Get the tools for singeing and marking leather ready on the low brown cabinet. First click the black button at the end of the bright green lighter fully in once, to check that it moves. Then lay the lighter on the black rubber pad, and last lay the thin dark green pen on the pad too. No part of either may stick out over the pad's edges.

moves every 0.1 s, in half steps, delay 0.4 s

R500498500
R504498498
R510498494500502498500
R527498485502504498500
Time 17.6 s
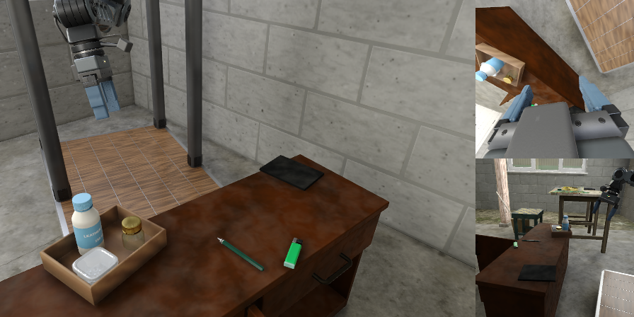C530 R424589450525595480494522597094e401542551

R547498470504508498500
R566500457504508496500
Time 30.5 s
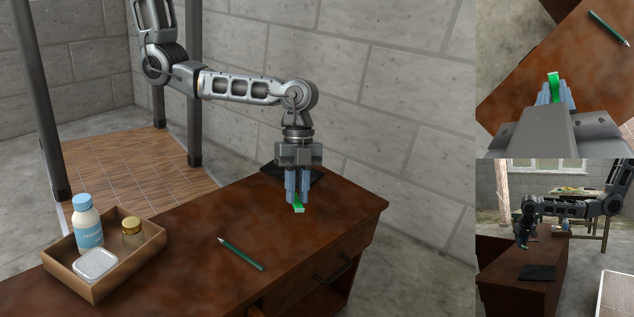C530 R536622419507593464402500480020e452565481

R516502591502464500500
R516506593502464500500
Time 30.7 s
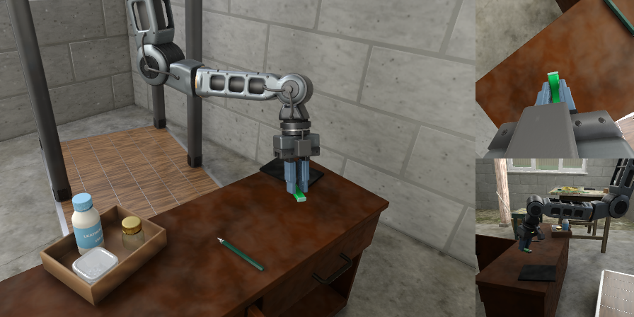C530 R538622429512593465406500467020e448566486

R516510589500466500500
R515514581500466500500
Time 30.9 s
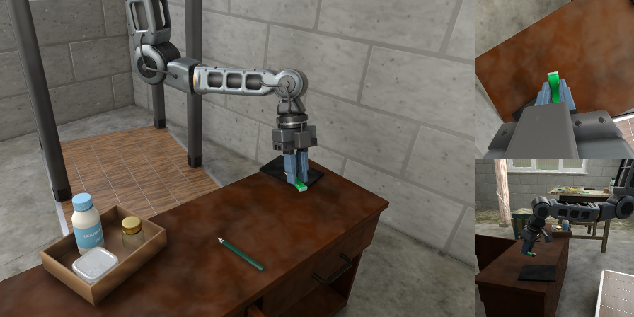C530 R540622440516593467411500455020e446567490

R509512560500470500500
R506508536500478498500
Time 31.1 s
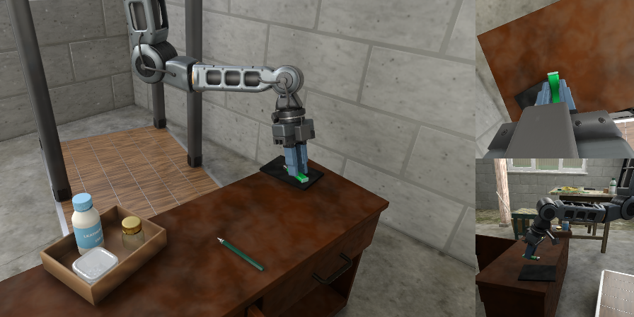C530 R541623449521593470418500443020e444567494

R503504518500486498500
R500500506
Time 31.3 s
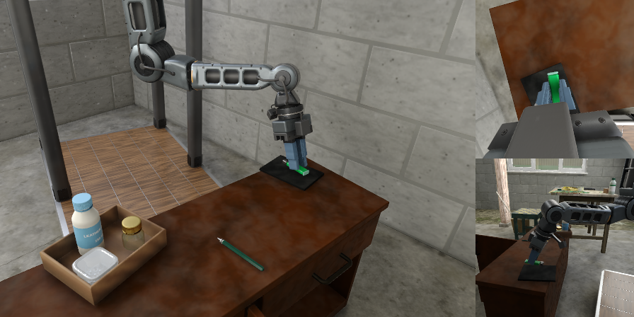C530 R543624459524593473426500433020e442567496

hold
hold
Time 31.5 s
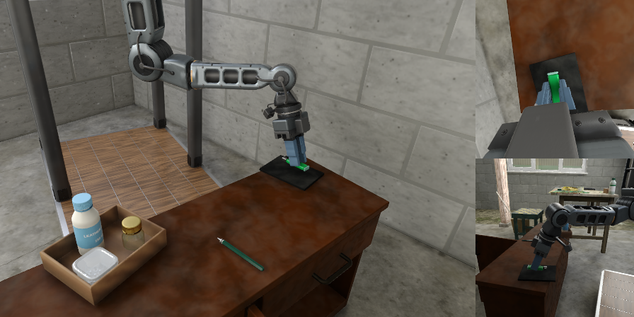C530 R544626465527593476434500425020e441567497

hold
hold
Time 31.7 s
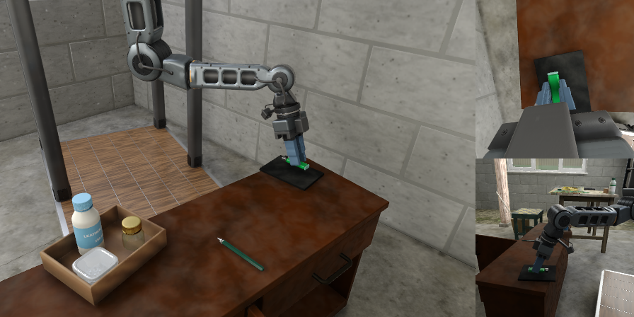C530 R545627466529593477437500422020e440567497

R500502500
R502508500
R504510500500502500500
R504508500
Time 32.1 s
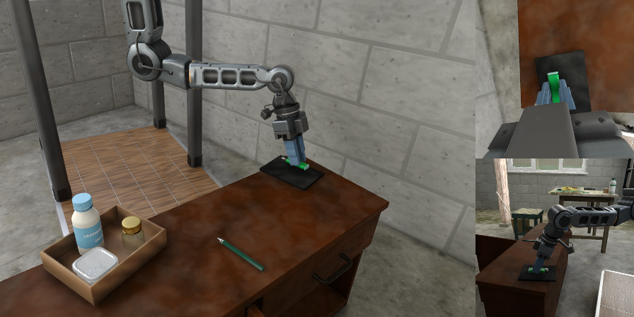C530 R544627466529593477437500423020e440567497

R502506500
R500504500500500500513
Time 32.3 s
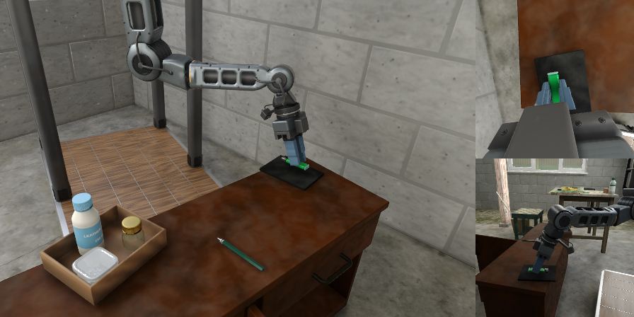C530 R545627466528593477437500423020e441567497

hold
hold
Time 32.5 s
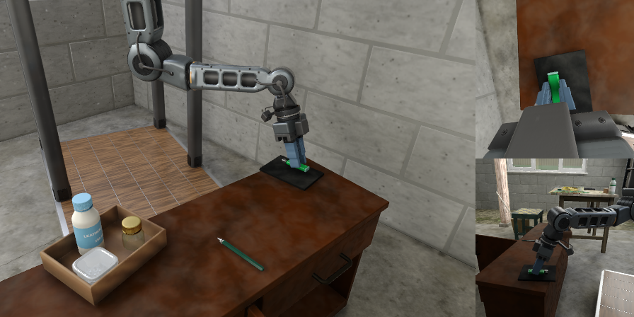C530 R545629466528593477436500423020e441567496

hold
R500498500
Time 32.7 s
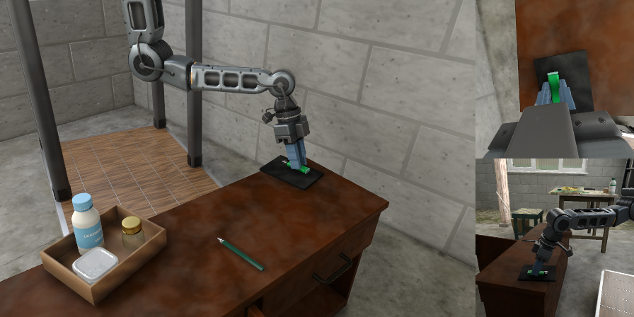C530 R545630466528593477436500423020e442567496

hold
hold
